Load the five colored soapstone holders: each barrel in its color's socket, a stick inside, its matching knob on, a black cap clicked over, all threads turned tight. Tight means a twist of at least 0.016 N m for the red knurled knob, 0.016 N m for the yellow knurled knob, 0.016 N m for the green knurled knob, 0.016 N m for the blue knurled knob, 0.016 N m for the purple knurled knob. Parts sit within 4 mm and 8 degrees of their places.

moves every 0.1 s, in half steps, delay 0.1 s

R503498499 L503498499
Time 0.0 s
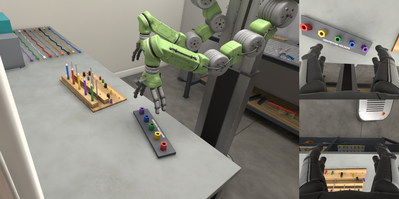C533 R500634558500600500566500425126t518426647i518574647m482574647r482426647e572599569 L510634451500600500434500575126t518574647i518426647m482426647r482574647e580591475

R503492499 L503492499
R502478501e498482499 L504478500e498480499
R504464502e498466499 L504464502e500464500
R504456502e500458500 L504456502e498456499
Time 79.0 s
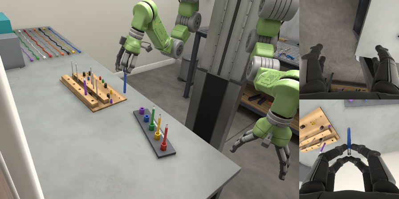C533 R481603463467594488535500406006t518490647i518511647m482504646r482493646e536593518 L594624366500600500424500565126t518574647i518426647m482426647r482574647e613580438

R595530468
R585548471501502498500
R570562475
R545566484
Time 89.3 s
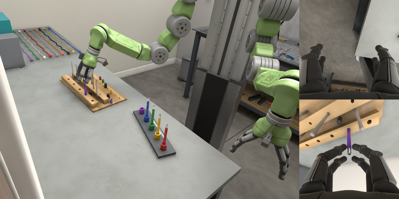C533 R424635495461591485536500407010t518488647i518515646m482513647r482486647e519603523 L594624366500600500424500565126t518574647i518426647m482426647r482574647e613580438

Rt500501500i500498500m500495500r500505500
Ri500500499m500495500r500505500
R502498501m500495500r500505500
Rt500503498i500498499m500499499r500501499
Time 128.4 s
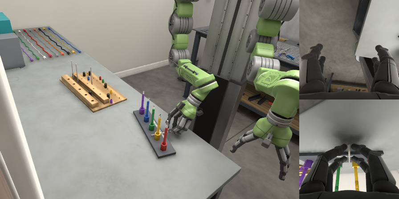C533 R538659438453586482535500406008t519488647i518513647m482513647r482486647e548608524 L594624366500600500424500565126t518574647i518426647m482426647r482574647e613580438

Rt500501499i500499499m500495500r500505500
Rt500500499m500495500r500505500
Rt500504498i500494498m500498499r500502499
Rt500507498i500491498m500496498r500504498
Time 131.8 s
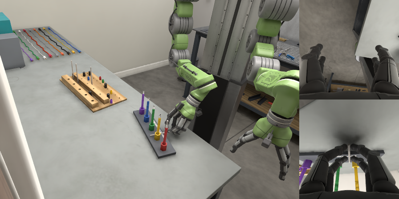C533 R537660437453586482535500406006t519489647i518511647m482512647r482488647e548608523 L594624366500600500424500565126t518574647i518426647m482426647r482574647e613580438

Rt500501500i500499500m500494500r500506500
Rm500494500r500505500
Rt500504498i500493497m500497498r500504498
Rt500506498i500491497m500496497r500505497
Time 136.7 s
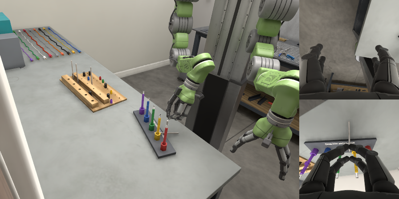C533 R536641437468594489534500406000t519493647i518506646m482507647r482493647e548605517 L594624366500600500424500565126t518574647i518426647m482426647r482574647e613580438

R501512503505500486500
R501506503503500492500
R501502503
hold
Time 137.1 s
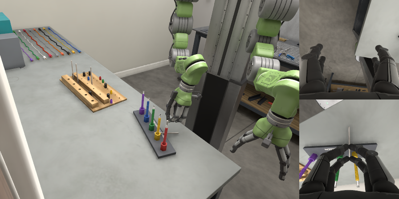C533 R536644437479597493533500406000t519493647i518506646m482507647r482493647e547605515 L594624366500600500424500565126t518574647i518426647m482426647r482574647e613580438

hold
Ri500499500m500499500
Rt500492503i500508503m500508503r500492503
Rt500472507i500527507m500527507r500472506
Rt500454506i500552504m500552504r500451505
Rt500449500i500557498m500557498r500448500
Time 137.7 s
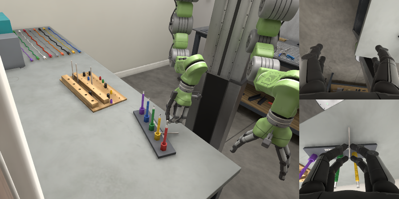C533 R536644437479597493533500406014t519484650i518514650m482515650r482486650e547605515 L594624366500600500424500565126t518574647i518426647m482426647r482574647e613580438

Rt500461494m500541494r500462496
Ri500524493m500523493r500474493
Rt500488495i500510496
Ri500505498m500504498
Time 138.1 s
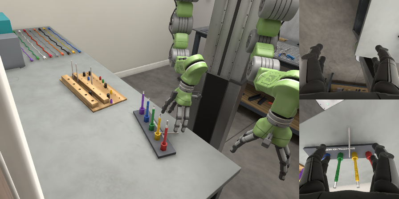C533 R536644437479597493533500406122t519431649i518569648m482570648r482434650e547605515 L594624366500600500424500565126t518574647i518426647m482426647r482574647e613580438

hold
hold
R501490503t500506500i500497500m500497500r500503500
R501484503t500513500i500491500m500491500r500508500
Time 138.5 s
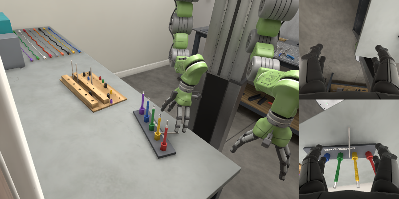C533 R536644437479597493533500406126t519425646i518574646m482574646r482426647e547605515 L594624366500600500424500565126t518574647i518426647m482426647r482574647e613580438

R501496503t500513500i500488500m500488500r500512500
R501514503t500510500i500488500m500488500r500511500
R501536503t500506500i500488500m500489500r500511500
R499554502498500499500t500505500i500488500m500489500r500511500
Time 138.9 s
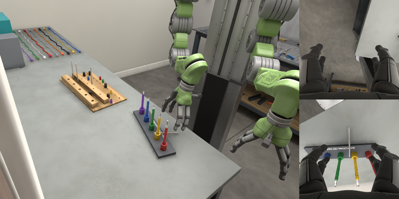C533 R536644437479597493533500406107t519439647i518562647m482562647r482438647e547605515 L594624366500600500424500565126t518574647i518426647m482426647r482574647e613580438

R499558502t500504500i500488500m500488500r500511500
R501552503t500505500i500488499m500489500r500511500
R501538503t500507500i500488494m500488495r500511496
R499524504t500508500i500488489m500488490r500511492
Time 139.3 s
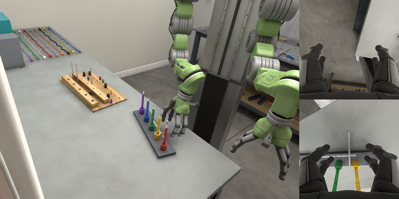C533 R536656437479598493533500406087t519445647i518548646m482548647r482450647e547607518 L594624366500600500424500565126t518574647i518426647m482426647r482574647e613580438

Rt500509499i500487485m500488485r500512486
R501502503t500509496i500489489m500489488r500512487
Rt500509492i500489494m500490493r500511491
Rt500509489i500490498m500490497r500511496
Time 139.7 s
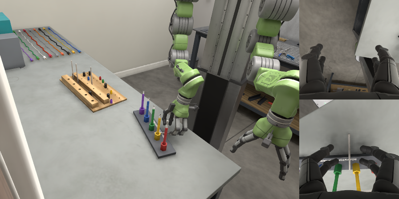C533 R536659437479598492533500406059t519456646i518531632m482532633r482466634e547608518 L594624366500600500424500565126t518574647i518426647m482426647r482574647e613580438

Rt500512487i500488499m500489499r500510499
Rt500510491i500495500m500495500r500511500
Rt500508495i500495500m500495500r500505500
Rt500506499m500496500r500504500
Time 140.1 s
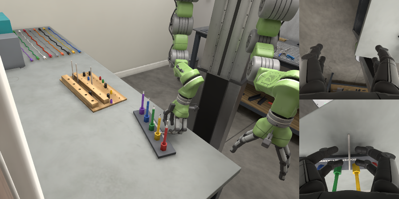C533 R536660437479598492533500406034t519470632i518520630m482521630r482479631e547608518 L594624366500600500424500565126t518574647i518426647m482426647r482574647e613580438

Rt500505500r500502500
Rt500507500
Rt500506500
Rt500506500
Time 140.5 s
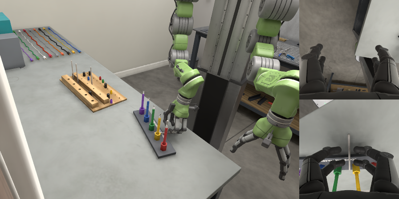C533 R536660437479598492533500406025t519477631i518518630m482518630r482482631e547608518 L594624366500600500424500565126t518574647i518426647m482426647r482574647e613580438

Rt500500499i500499500m500499500r500501500
Rt500501500r500501500
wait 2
Rt500502500r500499500
Rt500501500
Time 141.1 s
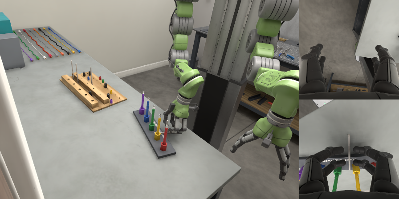C533 R536660437479598492533500406018t519482630i518517630m482517630r482483631e547608518 L594624366500600500424500565126t518574647i518426647m482426647r482574647e613580438

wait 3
R501506503
R501516503
R499520502
R501522503
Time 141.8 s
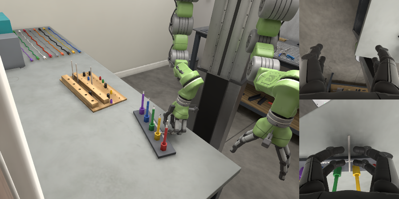C533 R536662437479598492533500406018t519483630i518517630m482517630r482483631e547608518 L594624366500600500424500565126t518574647i518426647m482426647r482574647e613580438

R501520503
R499516502500500500500
hold
hold
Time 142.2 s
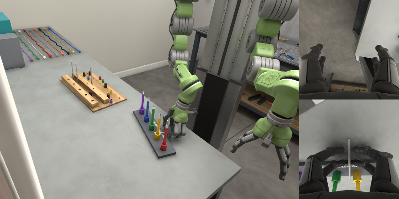C533 R536666437479598493533500406018t519483630i518517630m482517630r482483631e547608518 L594624366500600500424500565126t518574647i518426647m482426647r482574647e613580438

hold
R501500503t500505500i500495500m500495500r500505500
hold
Ri500495500r500505500
Rt500503500i500495500m500495500r500505500
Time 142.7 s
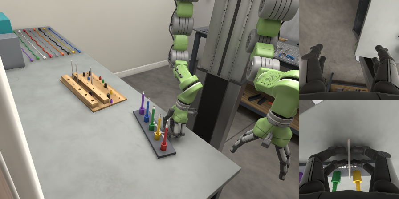C533 R536666437479598493533500406011t519486630i518514630m482514630r482486631e547608518 L594624366500600500424500565126t518574647i518426647m482426647r482574647e613580438

Rt500503500i500495500m500495500r500505500
Rt500503500i500495500r500505500
Rt500504500i500495500m500495500r500505500
Rt500504500i500498500m500500501r500501500
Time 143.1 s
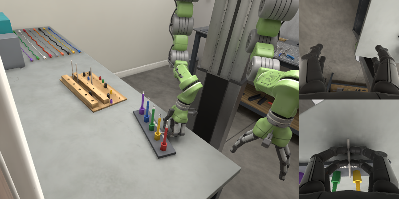C533 R536666437479598493533500406002t519490631i518508631m482509631r482491631e547608518 L594624366500600500424500565126t518574647i518426647m482426647r482574647e613580438

Rt500500499i500498498m500498498r500503498
Rt500502498i500495496m500494496r500506496
Ri500494496
Rt500502498
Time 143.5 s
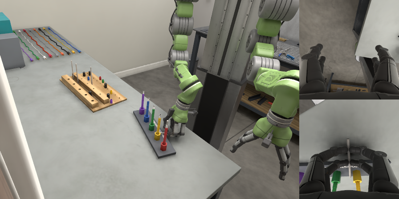C533 R536666437479598493533500406001t519491630i518508631m482508631r482491631e547608518 L594624366500600500424500565126t518574647i518426647m482426647r482574647e613580438

Rt500503498i500493496m500493496r500507496
Rm500492495r500508495
Rt500504497i500492495r500509495
R501494503t500505497i500491494m500491494r500510494
R501486503
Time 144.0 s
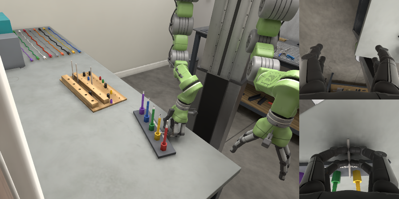C533 R536666437479598493533500406001t519491630i518508630m482508630r482491631e547608518 L594624366500600500424500565126t518574647i518426647m482426647r482574647e613580438

R499482502
R499482502
R499484502
R501492503
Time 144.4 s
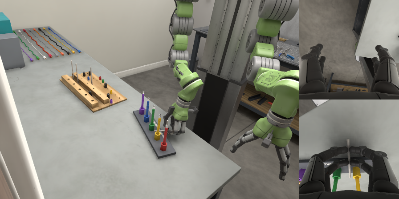C533 R536663437479598492533500406001t519491630i518508630m482508630r482491631e547608518 L594624366500600500424500565126t518574647i518426647m482426647r482574647e613580438

hold
hold
hold
R499486502
R499470502
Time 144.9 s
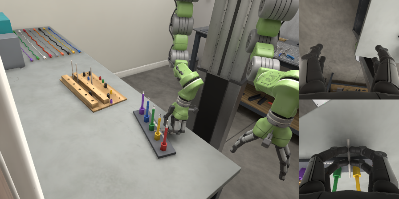C533 R536662437479598493533500406001t519491630i518508630m482508630r482491631e547608518 L594624366500600500424500565126t518574647i518426647m482426647r482574647e613580438

R501448503
R501430503
R501418503
R499412502
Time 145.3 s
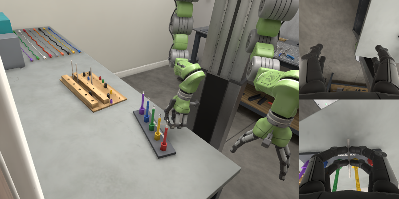C533 R536654437479598492533500406001t519491630i518508630m482508630r482491631e547607517 L594624366500600500424500565126t518574647i518426647m482426647r482574647e613580438

R499410502501498498500
R497410498501494498500
R492418494502484497500
R488432492503474495500
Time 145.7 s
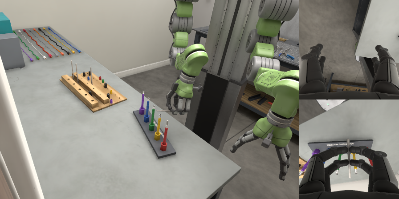C533 R536632436480598492536499407001t519491630i518508630m482508630r482491631e547602513 L594624366500600500424500565126t518574647i518426647m482426647r482574647e613580438

R483450486507460493500
R479466481508448491500
R478476480508440491500
R477478477510436490500
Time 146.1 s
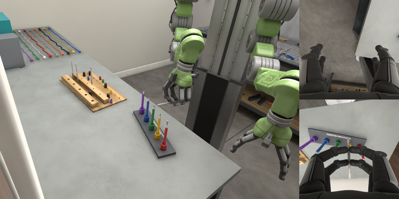C533 R533621433488599492561500421001t519491630i518508630m482508630r482491631e545594507 L594624366500600500424500565126t518574647i518426647m482426647r482574647e613580438

R477480477511434491500
R479480478512434493500
R480480479511434495500
R482480480512434496500
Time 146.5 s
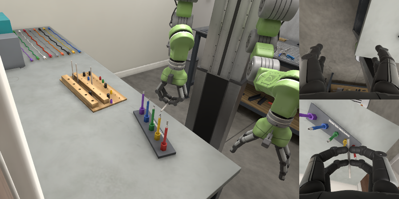C533 R528617428498600497591500459001t519491630i518508630m482508630r482491631e541584500 L594624366500600500424500565126t518574647i518426647m482426647r482574647e613580438

R482482483514434497500
R484482484514434500500
R483482486513436502500
R483482489512440503500
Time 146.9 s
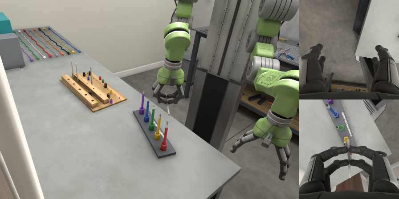C533 R524613423500600507600500508001t519491630i518508630m482508630r482491631e539572491 L594624366500600500424500565126t518574647i518426647m482426647r482574647e613580438

R488486492509450504500
R492488494507460505500
R494490498505472503500
R494494501503484502500
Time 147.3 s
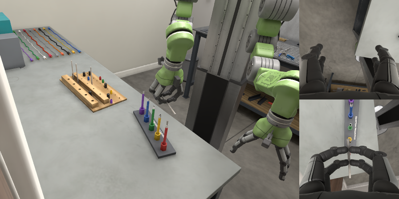C533 R521610421493599514589500545001t519491630i518508630m482508630r482491631e539564487 L594624366500600500424500565126t518574647i518426647m482426647r482574647e613580438

R496496502500492500500
Re499466502
R501500503
R501500503t500504498
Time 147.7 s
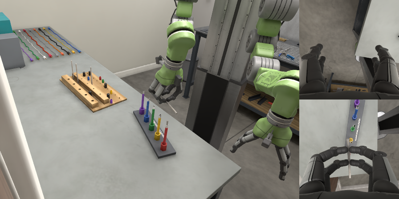C533 R520609420491599515585500553001t519491630i518508630m482508630r482491631e539563486 L594624366500600500424500565126t518574647i518426647m482426647r482574647e613580438

R501498503502500501500
R501498503503496502500
R502498504507490505500
R504498505512482511500
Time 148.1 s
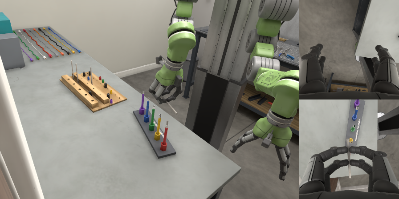C533 R521609420490598516584500554001t519491630i518508630m482508630r482491631e539562485 L594624366500600500424500565126t518574647i518426647m482426647r482574647e613580438

R507496505517474514500
R507496505520470516500
R507496505521468519500
R507498507519468522500e525496488
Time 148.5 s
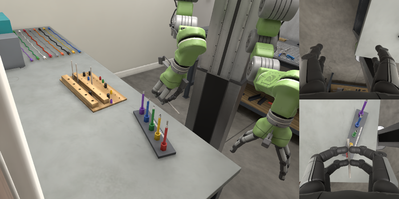C533 R521609421477594525573500568001t519491630i518508630m482508630r482491631e542557482 L594624366500600500424500565126t518574647i518426647m482426647r482574647e613580438

R505498506517468524500e526510494
R506498509517468524500e526514498
R505496511516468523500e525516505
R503498509514468526500e524520514
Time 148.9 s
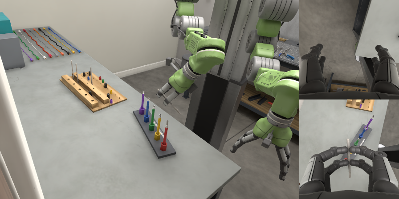C533 R522608422455584529555500584001t519491630i518508630m482508630r482491631e548558481 L594624366500600500424500565126t518574647i518426647m482426647r482574647e613580438

R502498508511468527500
R503498509511468527500
R502498511510468528500
R502498511507468529500
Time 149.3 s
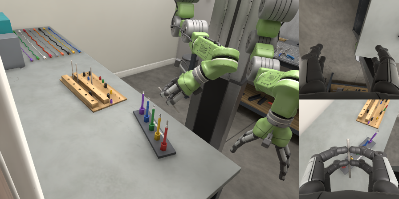C533 R522608423433571523532500595001t519491630i518508630m482508630r482491631e553562485 L594624366500600500424500565126t518574647i518426647m482426647r482574647e613580438

R500500510505468528500
R498498511502468528500
R498498511502468528500
R498498511501468530500
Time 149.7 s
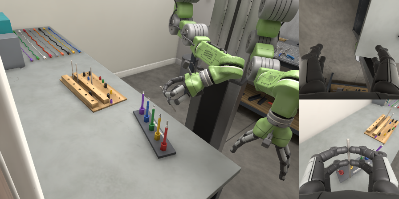C533 R522607424416554507508500600001t519491630i518508630m482508630r482491631e555568495 L594624366500600500424500565126t518574647i518426647m482426647r482574647e613580438

R498500511499468530500
R498498511497468529500
R496498509495468528500
R494498508492468529500
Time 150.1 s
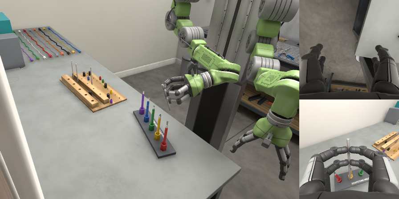C533 R521606425408536487486500599001t519491630i518508630m482508630r482491631e554575507 L594624366500600500424500565126t518574647i518426647m482426647r482574647e613580438

R495498507491468528500
R495496507489468526500
R495498507489470524500
R495498507491478520500
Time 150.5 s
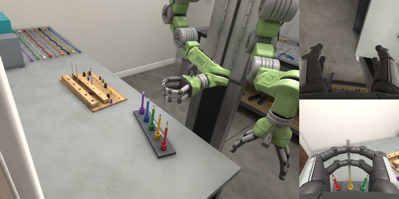C533 R520605425409513460460500592001t519491630i518508630m482508630r482491631e550579520 L594624366500600500424500565126t518574647i518426647m482426647r482574647e613580438

R495500504493484514500
R498508503494490508500
R499512502
R501508503499498502500
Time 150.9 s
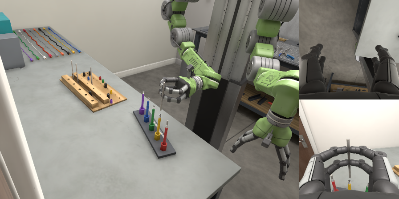C533 R519605425415501448448500585001t519491630i518508630m482508630r482491631e547582527 L594624366500600500424500565126t518574647i518426647m482426647r482574647e613580438

R501502503
hold
hold
hold
hold
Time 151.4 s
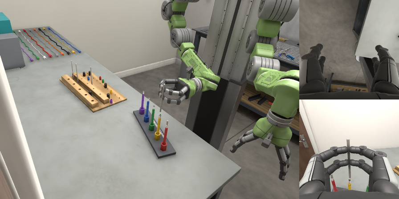C533 R519606425415500447447500585001t519491630i518508630m482508630r482491631e547582527 L594624366500600500424500565126t518574647i518426647m482426647r482574647e613580438

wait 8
R502504501
R502508501
R502512501
R501512503
R501510503
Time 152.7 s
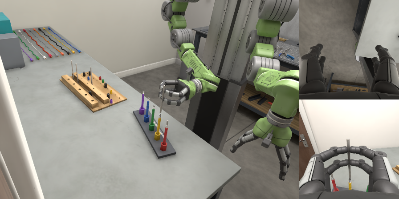C533 R519608425415500447447500585001t519491630i518508630m482508630r482491631e548583526 L594624366500600500424500565126t518574647i518426647m482426647r482574647e613580438

R501508503
R501508503
R501508503
hold
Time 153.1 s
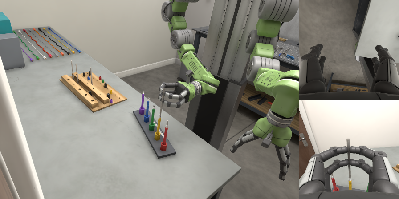C533 R520610425415500447447500585001t519491630i518508630m482508630r482491631e548584526 L594624366500600500424500565126t518574647i518426647m482426647r482574647e613580438

hold
hold
R498510503
R498522503
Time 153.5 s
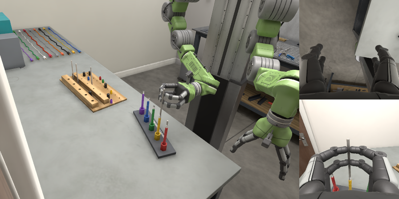C533 R520611425415500447447500585001t519491630i518508630m482508630r482491631e548584525 L594624366500600500424500565126t518574647i518426647m482426647r482574647e613580438

R499534504
R499544504
R501544503
R499536504
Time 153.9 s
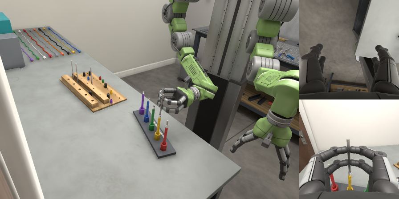C533 R519618425415500447447500585001t519491630i518508630m482508630r482491631e549586524 L594624366500600500424500565126t518574647i518426647m482426647r482574647e613580438

R499524504t500503498i500490494r500511493
R499514504
R501508503
hold
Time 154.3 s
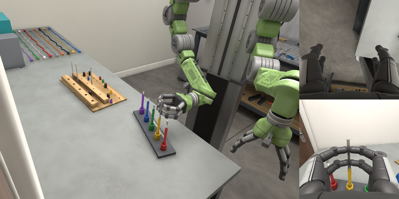C533 R519624425415500447447500585001t519491630i518508630m482508630r482491631e549588522 L594624366500600500424500565126t518574647i518426647m482426647r482574647e613580438

hold
hold
R498496503t500502499i500495497m500495497r500506496
Rt500500501i500499500m500499500r500501500
Rt500499500i500501500m500501500r500499500
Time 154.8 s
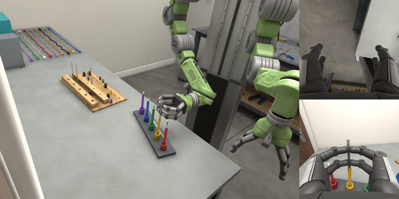C533 R519625425415500447447500585001t519491630i518508630m482508630r482491631e549589522 L594624366500600500424500565126t518574647i518426647m482426647r482574647e613580438

Rt500498500i500502500m500502500r500498500
Rt500497500i500503500m500503500r500497500
Rt500494500i500507500m500507500r500494500
Rt500493500i500509500m500508500r500492500
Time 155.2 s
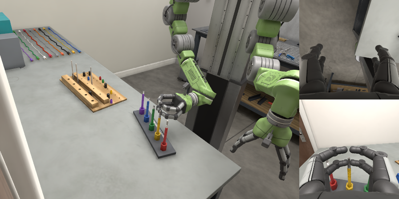C533 R519624425415500447447500585004t519489630i518509631m482509630r482489631e549589522 L594624366500600500424500565126t518574647i518426647m482426647r482574647e613580438

Rm500507500
Rr500496500
hold
R501494503
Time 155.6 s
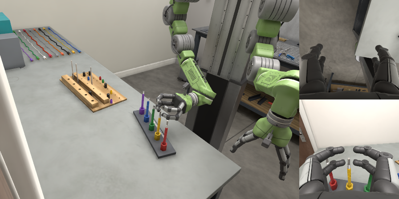C533 R519624425415500447447500585019t519482630i518517631m482517630r482482631e549589522 L594624366500600500424500565126t518574647i518426647m482426647r482574647e613580438

R501482503
R501466503
R501450503
R501440503501502498500
